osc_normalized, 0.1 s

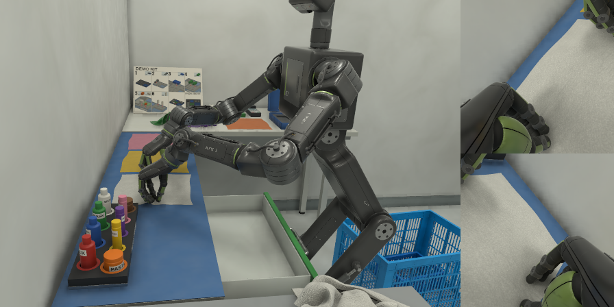R 557 -67 815, 1 1 -100, 94 34 1, 26, tips 15 18 125, 21 53 126, 4 66 125, -13 49 122, -28 52 109. L 557 135 816, 2 0 -100, -94 33 -2, 0, tips 15 -32 126, 21 -47 124, 4 -47 125, -13 -47 121, -28 -54 109. Base. Camera 526 1208 1321, -17 -93 -32, -98 17 5

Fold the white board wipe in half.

[0.000, 0.000, 0.000, 0.000, 0.000, 0.000, 0.88, 0.006, 0.062, -0.012, -0.005, -0.030, -0.009, 0.000, -0.012, -0.006, 0.000, 0.000, 0.000, 0.000, 0.000, 0.000, 0.000, 0.000, 0.000, 0.000, 0.000, 0.000, 1.00, -0.006, -0.016, 0.001, 0.000, 0.000, 0.000, 0.000, 0.000, 0.000, 0.000, 0.000, 0.000, -0.001, 0.010, 0.000, 0.000, 0.000, 0.000]
